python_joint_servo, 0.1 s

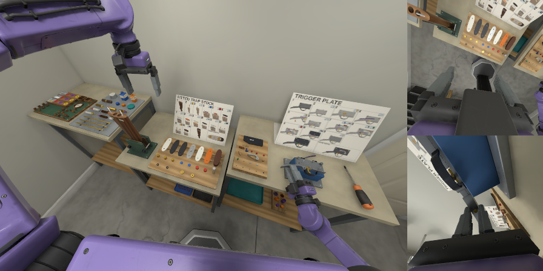R joints 132 128 6 119 88 -33 82, 453 -372 941, 100 7 0, -2 31 -95, 18. L joints 151 25 28 76 0 -106 52, 545 263 1257, 0 0 -100, 0 -100 0, 94. Torso joints 818. Base. Camera 127 7 1530, 64 6 -77, 9 -100 0
right.servo_j([2.306, 2.229, 0.102, 2.085, 1.532, -0.581, 1.428])
right.gripper.move(0.018)
left.servo_j([2.642, 0.430, 0.494, 1.328, -0.001, -1.842, 0.907])
left.gripper.move(0.094)
torso.move(0.818)
base.move(0.000, 0.000, 0.000)

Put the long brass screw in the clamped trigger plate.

right.gripper.move(0.021)
